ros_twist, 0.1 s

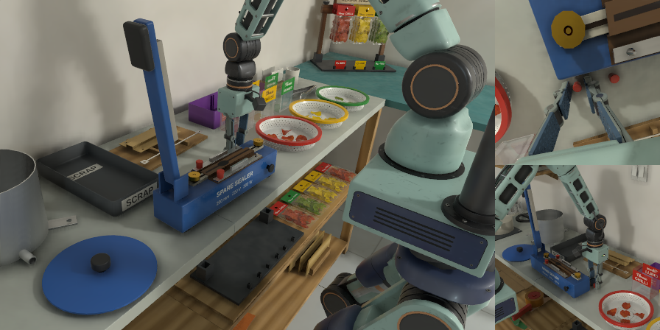R 481 -62 801, 0 0 -100, 5 100 0, 27. Base. Camera -65 735 1307, 47 -74 -49, -82 -57 7

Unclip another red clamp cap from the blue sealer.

twist: {linear: {x: 0.000, y: 0.000, z: 0.000}, angular: {x: 0.00, y: 0.00, z: 0.00}}
gripper: {position: 0.028}
cmd_vel: {linear: {x: 0.000, y: 0.000}, angular: {z: 0.00}}
